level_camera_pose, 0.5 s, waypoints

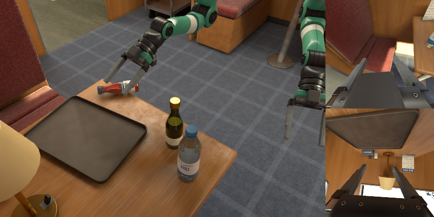R -154 527 659, -60 47 -64, 73 0 -68, 80. L 396 587 485, -25 54 -80, -95 0 30, 80. Base. Camera 704, -1 69 72, 100 1 0
R462632415440547436573500432080 L599647371475554420405500530080 B500500500

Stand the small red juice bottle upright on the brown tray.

R461632415 B508462500
